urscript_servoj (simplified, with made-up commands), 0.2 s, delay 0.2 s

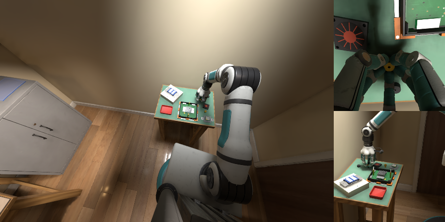R joints -10 54 82 1 44 -30, 669 109 28, 0 0 -100, 77 64 0, 13, tips 0 -15 146, 14 -4 146, 9 11 147, -8 11 147, -14 -5 146. Torso joints 704. Camera 7 209 834, 48 16 -86, 31 -95 0
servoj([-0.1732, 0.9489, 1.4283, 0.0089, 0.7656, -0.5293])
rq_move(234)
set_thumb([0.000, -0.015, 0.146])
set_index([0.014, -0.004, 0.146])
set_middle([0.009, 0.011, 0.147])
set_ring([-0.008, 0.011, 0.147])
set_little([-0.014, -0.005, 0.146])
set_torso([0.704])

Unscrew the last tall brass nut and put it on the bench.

servoj([-0.1731, 0.9502, 1.4279, 0.0086, 0.7649, -0.5292])
rq_move(227)
set_thumb([0.000, -0.018, 0.146])
set_index([0.016, -0.006, 0.146])
set_middle([0.010, 0.013, 0.147])
set_ring([-0.010, 0.013, 0.147])
set_little([-0.016, -0.005, 0.147])
